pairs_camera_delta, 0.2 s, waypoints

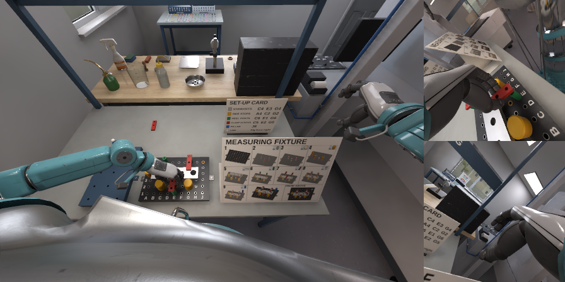R 378 -94 413, 14 6 99, 20 -98 3, 65, tips 15 6 125, 24 87 125, 7 87 126. L -161 162 584, 0 60 80, -100 1 -1, 18, tips 15 -31 124, 24 -64 125, 6 -64 125. Base. Head 14 53. Camera 660, 0 -60 -80

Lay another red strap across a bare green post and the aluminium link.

R: position x=+0 y=+0 z=+0 grip=+1 thumb thumb_x=+0 thumb_y=+0 thumb_z=+0 index index_x=+0 index_y=+0 index_z=+0 middle middle_x=+0 middle_y=+0 middle_z=+0 | L: position x=-1 y=+1 z=+2 rotation rx=+0.3 ry=+0.2 rz=-0.1 grip=-15 thumb thumb_x=+1 thumb_y=-7 thumb_z=-2 index index_x=-1 index_y=+4 index_z=-1 middle middle_x=+0 middle_y=+3 middle_z=-1
